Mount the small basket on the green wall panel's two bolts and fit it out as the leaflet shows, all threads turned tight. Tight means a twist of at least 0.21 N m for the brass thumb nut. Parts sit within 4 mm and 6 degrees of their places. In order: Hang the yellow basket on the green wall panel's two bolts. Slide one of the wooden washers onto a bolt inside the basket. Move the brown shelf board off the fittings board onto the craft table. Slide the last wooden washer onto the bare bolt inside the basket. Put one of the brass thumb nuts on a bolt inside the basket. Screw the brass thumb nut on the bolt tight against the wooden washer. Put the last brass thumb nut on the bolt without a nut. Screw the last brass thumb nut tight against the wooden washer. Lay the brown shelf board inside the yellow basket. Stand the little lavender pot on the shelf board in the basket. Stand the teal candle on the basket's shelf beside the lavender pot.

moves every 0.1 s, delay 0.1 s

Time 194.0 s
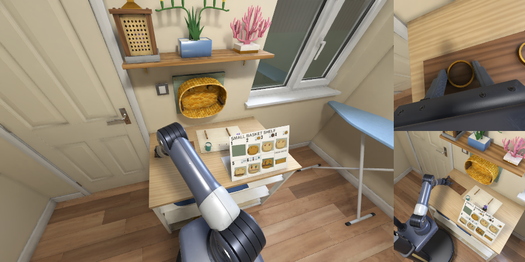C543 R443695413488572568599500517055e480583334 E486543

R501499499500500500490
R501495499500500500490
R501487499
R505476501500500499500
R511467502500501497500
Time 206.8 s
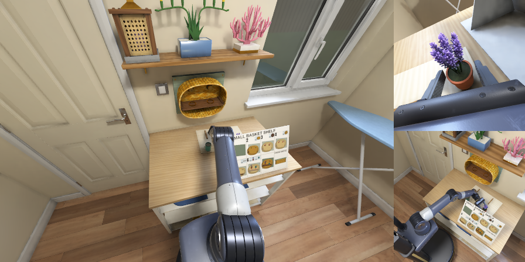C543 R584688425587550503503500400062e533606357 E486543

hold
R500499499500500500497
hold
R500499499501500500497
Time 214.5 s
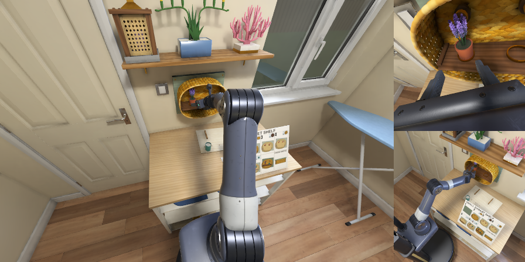C543 R502612441451550572583500556066e532544324 E486543

R507517490500503501500
R511528484500505502500
R513537479499507502500
R515544475498508502500
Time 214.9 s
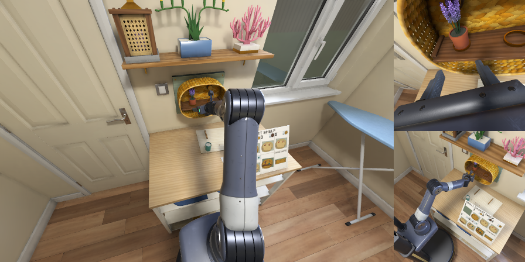C543 R505619438453549574585502553066e532544323 E486543

R517548473498509503500
R518550472498510502500
R517550471499510501500
R516549471499511501500
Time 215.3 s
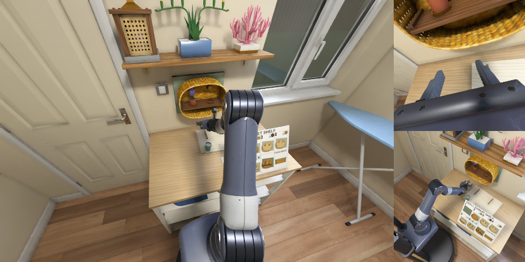C543 R512642425463550579592506539066e533546326 E486543

R517551471499512500500
R517550471500512498500
R517549471500513497500
R515544473501512496500
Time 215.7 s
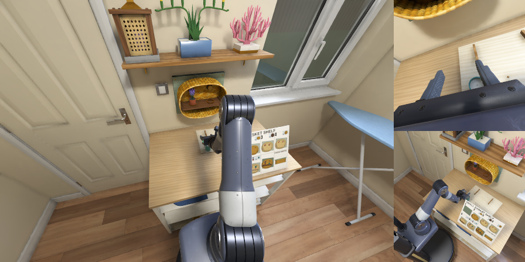C543 R519662414476550583597507525066e533554334 E486543

R512538476501511496500
R509528482501508496500
R506517488501505497500
R503508493
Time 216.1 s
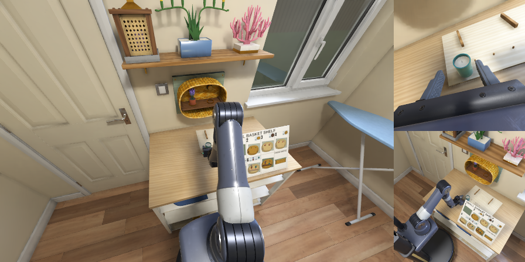C543 R524679403493550586600500509066e529565342 E486543

R501502497
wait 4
R500499500
R499499501
hold
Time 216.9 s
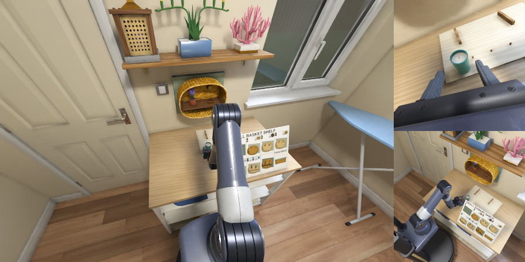C543 R524680402494550586600499507066e529567344 E486543

hold
hold
R501504506
R501509515
R500513522
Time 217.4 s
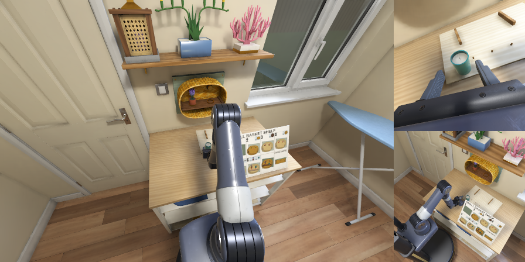C543 R524681404494550586600499507066e528568344 E486543

R500514524
R500512520
R500508514
hold
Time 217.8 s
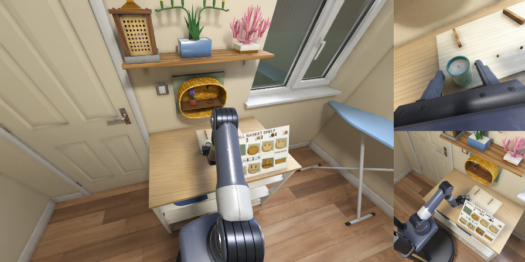C543 R524687413494550586600499507066e529574348 E486543

R500500501
hold
hold
R501499499500500500494
hold
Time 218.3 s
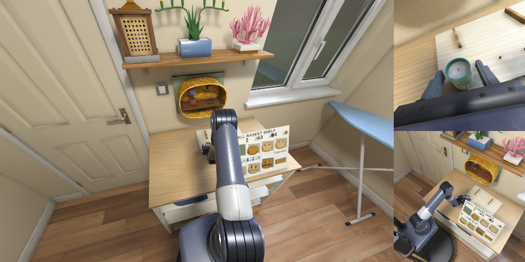C543 R524688415494550586600499507066e528576348 E486543

R501499499500500500494
R500499499500500500494
R500499499500500500494
R500500499500500500494
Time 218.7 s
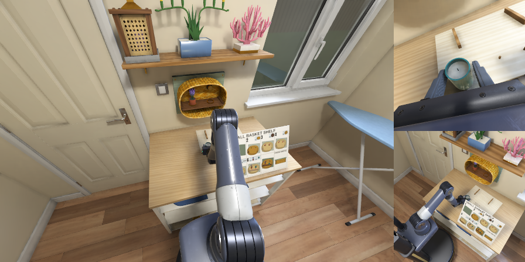C543 R524688415494550586600499507054e529576348 E486543

R500500499500500500494
R500499500500500500494
R500499500500500500494
hold
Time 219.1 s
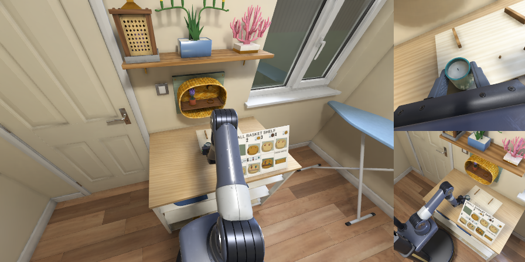C543 R524688415494550586600499507045e528576348 E486543

R501497499
R501490499
R501480500
R501468505500502499500
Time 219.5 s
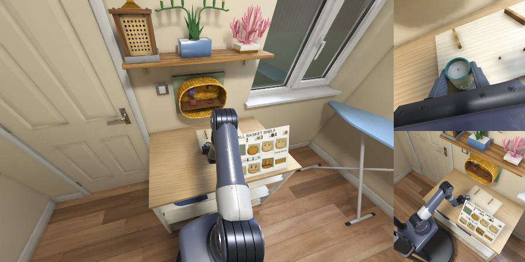C543 R524687415494550586600499507045e529574348 E486543

R501458510500503498500
R502451517501505498500
R504448523501506498500
R506447525501505499500
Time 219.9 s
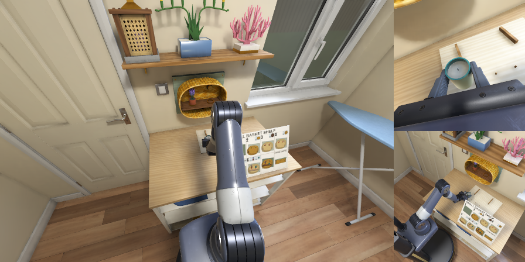C543 R525670420499550586600497503045e527561340 E486543

R506447524501504499500
R507447525501503500500
R506447525
R507446524500498501500
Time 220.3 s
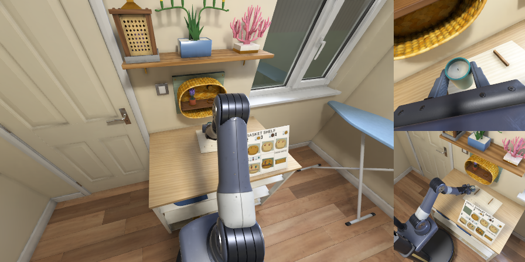C543 R527648431505550587600496496045e528550330 E486543

R507448522500497501500
R506460517500497501500
R505472512501497501500
R504477510501498501500
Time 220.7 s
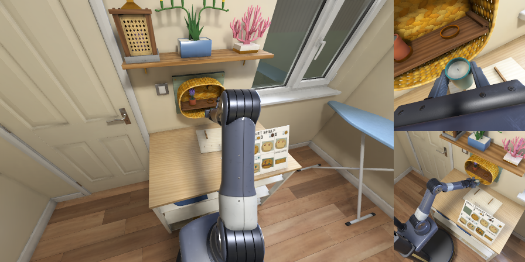C543 R530627441502550587600497500045e531545324 E486543

R504477509500498501500
R505474510500498500500
R506468514500497500500
R506467515500497500500
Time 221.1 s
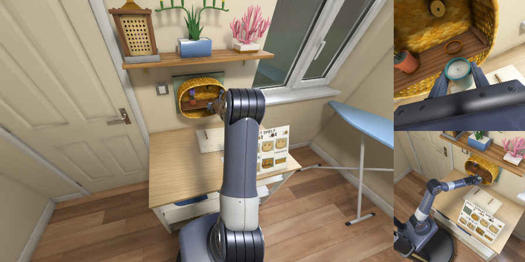C543 R532617446498550587600498503045e532543323 E486543

R504474512500498501500
R502483507501498501500
hold
hold
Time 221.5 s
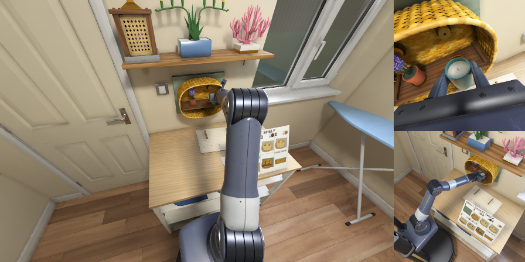C543 R534606451495550586600499507045e534544323 E486543

hold
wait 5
R501498498
hold
hold
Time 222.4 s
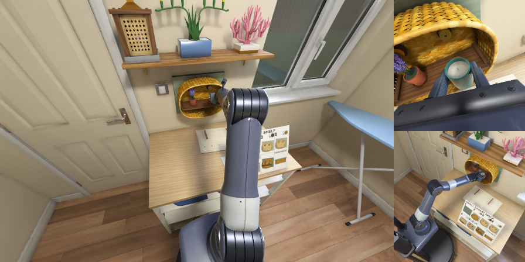C543 R534606451494550587600499507045e534543323 E486543

hold
R498503507
R496507515499500500500
R493511525
R492513531
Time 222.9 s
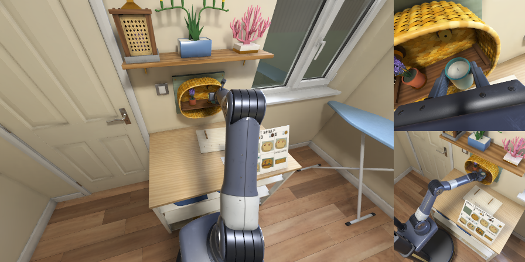C543 R533607455494550586600499507045e534546326 E486543

R492513531
R494509525
R495505518
R496503513
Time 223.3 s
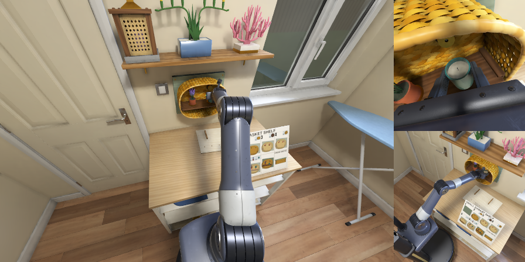C543 R530613468494551586600499507045e532557336 E486543

R498504507
R500506502
R501507500
R501507499
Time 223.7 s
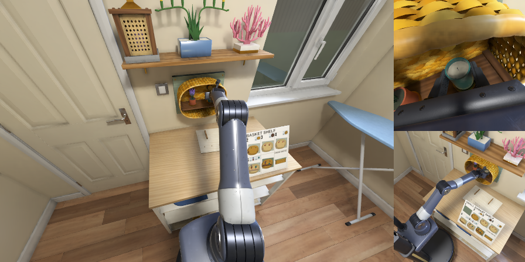C543 R529616472494551586600499507045e532562340 E486543

hold
hold
hold
R500501499500500500521
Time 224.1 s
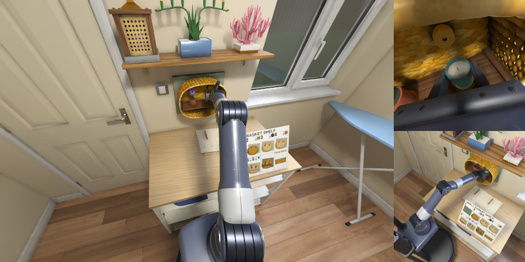C543 R529617472494550586600499507045e532562341 E486543

hold
hold
hold
hold
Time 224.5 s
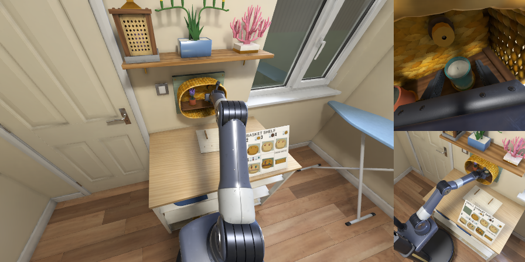C543 R529618472494550586600499507066e532563341 E486543

hold
R501496495
R501492488
R502489478
R504487468
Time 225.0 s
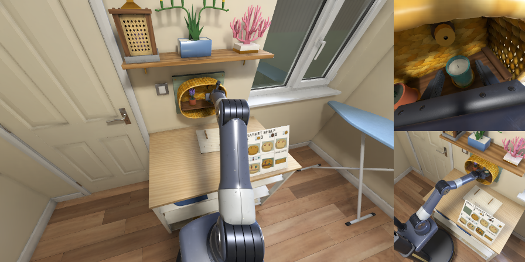C543 R529616469494550586600499507066e532560339 E486543

R507488462
R509494461
R508498467
R506499477
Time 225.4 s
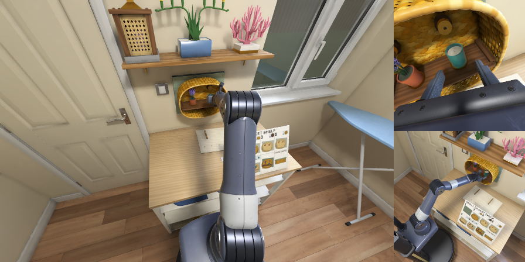C543 R532612453494550586600499507066e533547327 E486543

R504500486
R503500494
hold
hold
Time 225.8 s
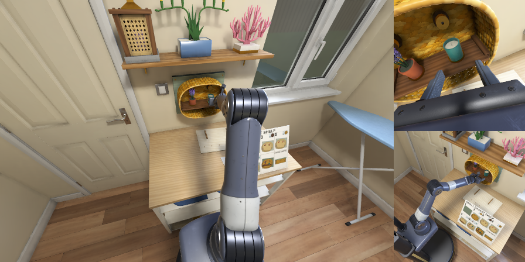C543 R533612449494550586600499507066e534544323 E486543

hold
hold
hold
hold
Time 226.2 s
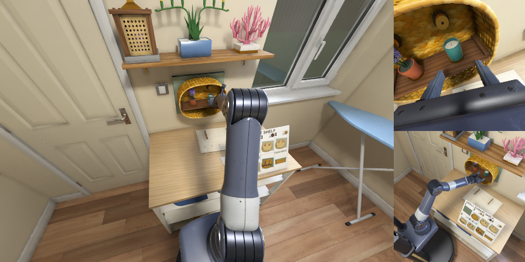C543 R533612449494550586600499507066e534544323 E486543

hold
hold
hold
hold
